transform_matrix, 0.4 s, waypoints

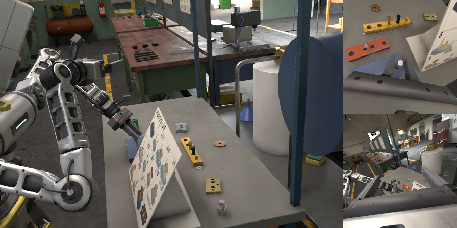R 362 86 476, 38 92 -7, 92 -38 -4, 110. L 395 354 108, 66 -22 -72, -32 -95 -1, 26. Base. Camera 594 -957 703, -4 93 -37, 100 1 -9
right matrix: 0.067 0.924 0.377 0.362 0.048 -0.380 0.924 0.086 0.997 -0.044 -0.070 0.476; gripper: 0.110
left matrix: 0.682 -0.322 0.657 0.395 -0.240 -0.947 -0.215 0.354 0.691 -0.011 -0.723 0.108; gripper: 0.026
base: 0.000 0.000 0.000

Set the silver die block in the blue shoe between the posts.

right matrix: 0.067 0.924 0.376 0.362 0.048 -0.380 0.924 0.086 0.997 -0.044 -0.070 0.476
left matrix: 0.692 -0.266 0.671 0.436 -0.195 -0.964 -0.180 0.400 0.695 -0.006 -0.719 0.124; gripper: 0.029
